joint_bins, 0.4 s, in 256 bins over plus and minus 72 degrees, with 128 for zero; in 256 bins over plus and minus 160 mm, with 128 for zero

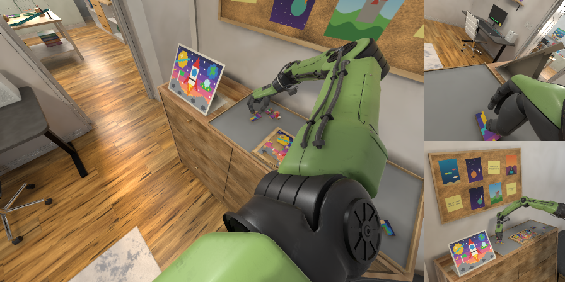R joints -52 107 56 58 82, 413 -586 64, -4 6 -100, 83 56 0, 18, tips 15 30 125, 24 63 126, 6 63 125, -10 40 66. Torso joints 769. Base. Head -40 52. Camera 108 -48 567, 47 -39 -79, -64 -77 0

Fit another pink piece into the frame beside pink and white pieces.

128 117 109 126 146 47 128 128 128 128 128 128 128 128 128 128 128 128 128 128 128 128 128 128
